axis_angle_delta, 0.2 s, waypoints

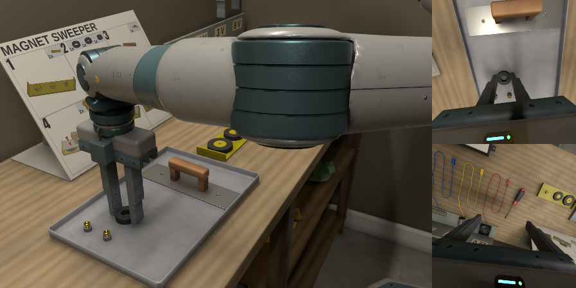R 694 -288 254, 0 0 -100, 0 100 0, 128. L 680 372 19, 0 0 -100, -98 19 0, 38. Camera 338 875 473, 28 -83 -48, -95 -32 0

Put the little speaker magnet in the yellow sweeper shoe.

right position: 0.0 -0.1 -0.1; rotation: 0.56 -0.81 -0.19 0.1
left position: 0.0 0.0 0.2; rotation: -0.67 -0.16 0.72 0.3; gripper: 2.8
